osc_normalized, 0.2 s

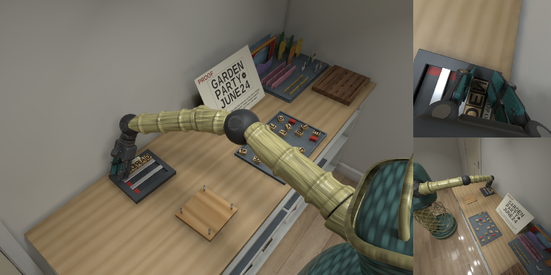R 1008 -24 52, -1 42 -91, 100 3 0, 38. Base. Camera 124 343 1149, 50 -50 -71, -70 -71 1

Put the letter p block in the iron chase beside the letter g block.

[-0.001, -0.001, 0.013, 0.000, 0.000, 0.000, 0.32, 0.000, 0.000, 0.000]
